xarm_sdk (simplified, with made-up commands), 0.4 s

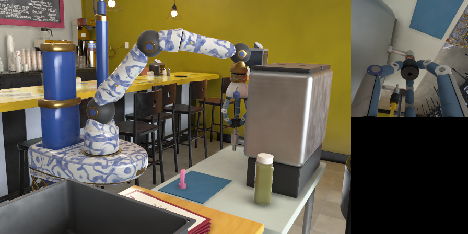R 553 199 940, -1 5 -100, -97 26 2, 33, tips 0 -24 147, 22 12 147, -21 13 146. Base. Camera 962 -1025 1215, -47 86 -21, 87 49 2
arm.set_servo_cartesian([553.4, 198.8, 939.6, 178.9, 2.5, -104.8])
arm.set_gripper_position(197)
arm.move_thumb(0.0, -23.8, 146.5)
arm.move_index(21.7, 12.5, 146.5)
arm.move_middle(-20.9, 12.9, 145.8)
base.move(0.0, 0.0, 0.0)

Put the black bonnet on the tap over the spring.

arm.set_servo_cartesian([553.6, 198.7, 921.3, 179.2, 2.5, -104.9])
arm.set_gripper_position(105)
arm.move_thumb(0.0, -11.7, 141.3)
arm.move_index(7.7, 3.4, 139.5)
arm.move_middle(-9.0, 5.7, 139.7)
base.move(0.0, -0.2, 0.0)
